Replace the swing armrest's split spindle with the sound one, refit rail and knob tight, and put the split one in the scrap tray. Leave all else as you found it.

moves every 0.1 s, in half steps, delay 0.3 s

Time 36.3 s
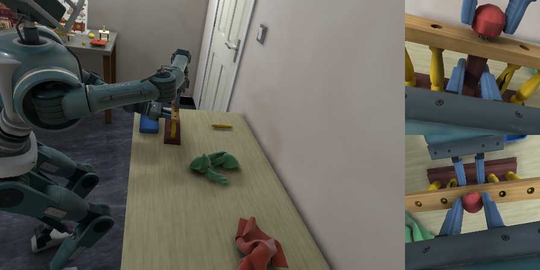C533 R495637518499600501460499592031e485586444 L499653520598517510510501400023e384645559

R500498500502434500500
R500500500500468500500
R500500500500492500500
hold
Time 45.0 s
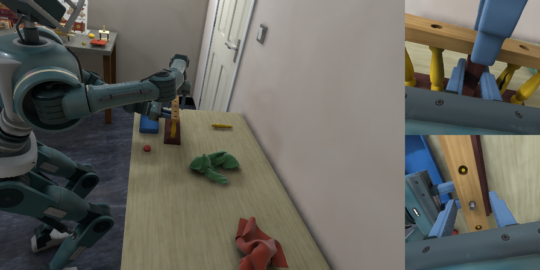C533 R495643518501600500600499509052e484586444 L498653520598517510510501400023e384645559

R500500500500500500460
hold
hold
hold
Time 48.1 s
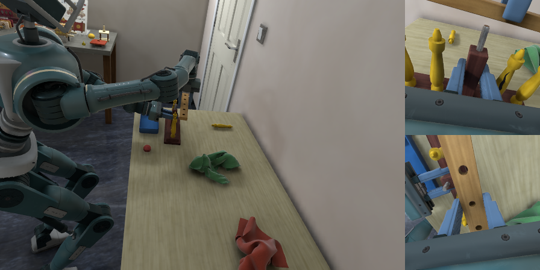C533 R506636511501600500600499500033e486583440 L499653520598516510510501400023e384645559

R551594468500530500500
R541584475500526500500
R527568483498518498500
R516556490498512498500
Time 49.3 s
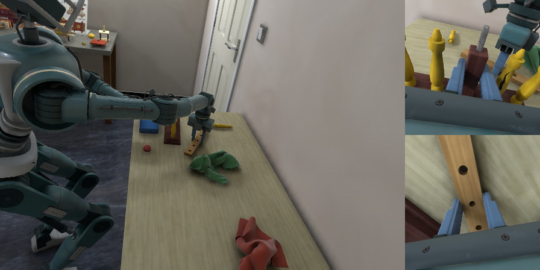C533 R526672499501600499594499465033e488603437 L498653520598516510510501400023e384645559

R498506498
R498508498498500502519 L500510500500500500516
hold
L500506500
R500498500
hold
R500494500 L494500500
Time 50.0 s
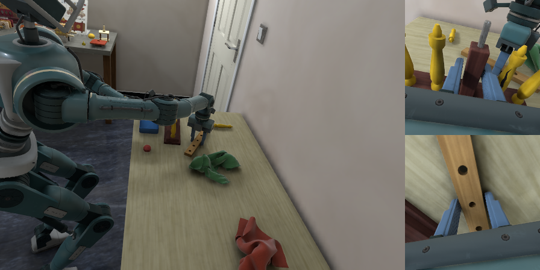C533 R526674499500600498594499465044e488603437 L498655520598517510510501400034e384646559

R500488500 L486500498
R500476500 L474500499
R498464500500498500500 L466500495
R494440504500494500500 L458502489500500502500
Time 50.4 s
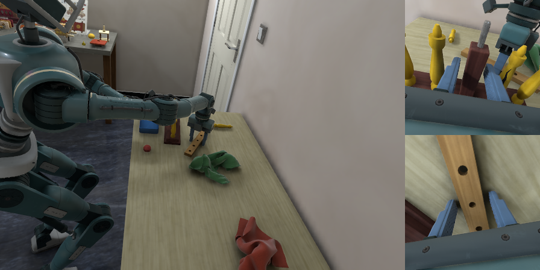C533 R526673499500600498594499465052e488603437 L498655520598516510510501400039e383646559

R488418508500490500500 L455504481500500504495
R478398515502484500500e502440490 L459508469500500506500
R469390519502480500494 L469510461500500508500
R453388527500472500500 L481512453498500510500
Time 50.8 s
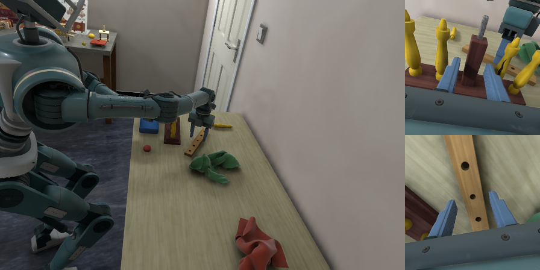C533 R525665499500600498594499467052e489599436 L491655519598517510510501400039e379646560

R435396538500466500500 L489510456498500510500
R419422549500464500500 L493508466498500508500
R412448555500466500500 L495506478500500506500
R416480553500474500500 L500504488
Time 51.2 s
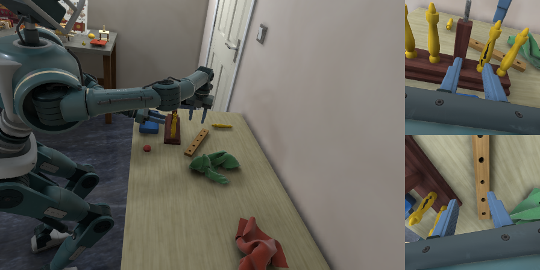C533 R519643503500600499598499481046e488587435 L485657512597522510510501400034e378649559

R429502544502482500500 L500502496
R451516530502490500500
R471518517
R488512506
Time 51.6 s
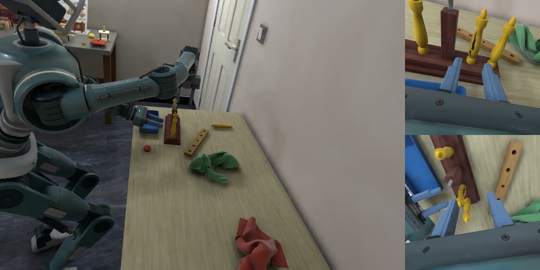C533 R502631514501600499600499504046e485580441 L483658506596526510510501400034e381650556

hold
hold
R500500500
R500502500
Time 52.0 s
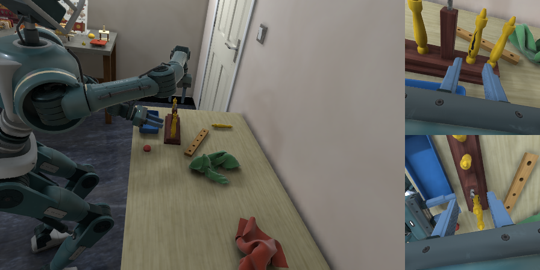C533 R495634518502600500600498509046e484582444 L483658506596526510510501400034e380650556

R500506500 L506500502
R500514500500500502500 L512500502
R500524500 L522498501
R500534500500500502500 L528498501
R500544500500500502500 L538498503
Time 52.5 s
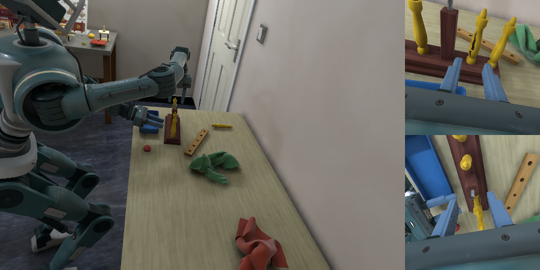C533 R495635519501600500600499509046e484582444 L485658507596526510510501400034e381650556

R500550500 L542500505500500502500
R500548500 L540500505
R500540498 L532498503
R500528500 L522500503
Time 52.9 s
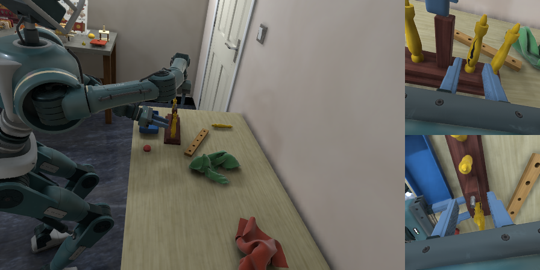C533 R495643519499600500600500509046e484585444 L491658507596526510510501400034e385650555

R500518500 L512500502
L506500500
L502500500
hold
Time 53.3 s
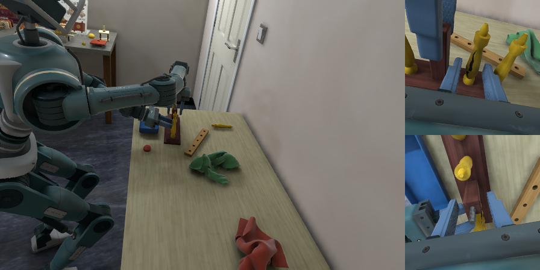C533 R495650518500600500600500509046e485590444 L497658508596527510510501400034e389648554

R500500500500500500460 L500500500500500500466
R500500500500500500460
R500500500500500500460 L500500500
R500500500500500500463
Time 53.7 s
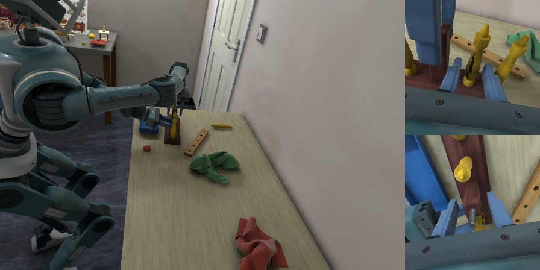C533 R495651518500600500600500509046e485590444 L497658508596527510510501400034e390648553

hold
R500500500
hold
hold
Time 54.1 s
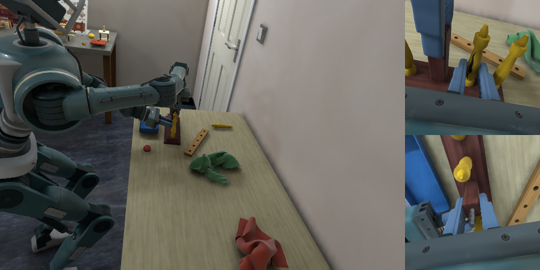C533 R495651518500600500600500509023e485590444 L497658508596527510510501400019e390648553

R500504500 L500498500
R500508500 L500494500
R500512500 L500490500
R500518500 L500482500
R500522500 L500478500
R500524500 L500476500
L500474500
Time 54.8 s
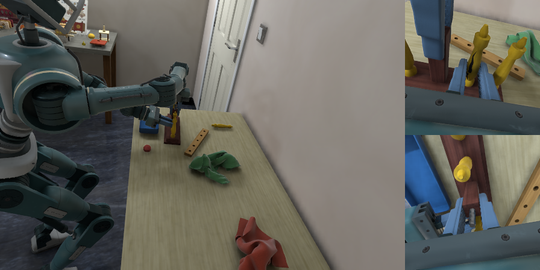C533 R495651518500600500600500509022e485590444 L497657508596528510510501400019e390648554

R500526500 L500478500
L502486502
L502492502
L502496502
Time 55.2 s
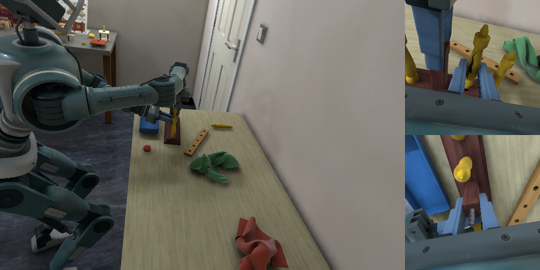C533 R495651518500600500600500509022e485590445 L497651507596527510510501400019e391646554

L502498502
hold
hold
hold
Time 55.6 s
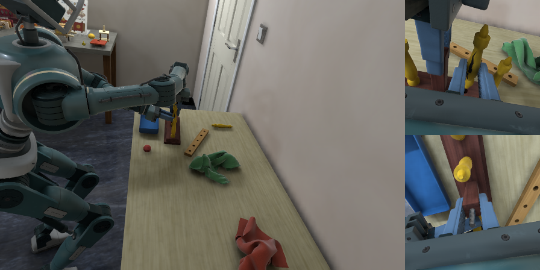C533 R495651518500600500600500509022e485590445 L497649507596527510510501400019e392645555

hold
hold
L504504502
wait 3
R500516500 L502502502
R500510500500500502523
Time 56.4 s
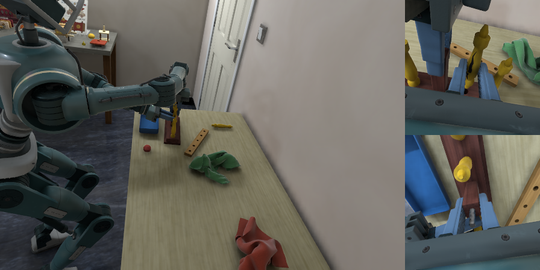C533 R495651518500600500600500509022e485590445 L497649508596527510510501400019e392645555

R500508500
hold
R500500500500500500500
hold
hold
